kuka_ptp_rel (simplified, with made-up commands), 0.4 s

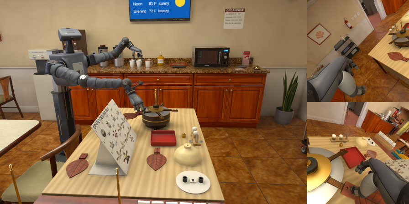R joints 75 9 -56 29 30 -61 62, 809 -224 903, 12 15 -98, 80 -60 0, 44, tips 15 17 124, 24 76 126, 7 77 126, -10 40 66, -22 38 59. L joints 104 77 -72 112 78 -79 35, 519 372 1177, 17 0 -98, -98 -1 -17, 37, tips 15 -11 124, 15 -82 125, 7 -43 74, -10 -40 66, -22 -39 60. Torso joints 674. Base. Camera 1395 -1477 1437, -35 88 -32, 93 36 -1

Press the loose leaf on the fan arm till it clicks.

R: PTP_REL {A1 0.09, A2 -2.46, A3 0.24, A4 -6.06, A5 0.00, A6 3.82, A7 -1.32}
R: GRIP(44.2)
L: PTP_REL {A1 -0.16, A2 -0.61, A3 -0.20, A4 -0.59, A5 -0.25, A6 0.07, A7 -0.02}
L: GRIP(37.4)
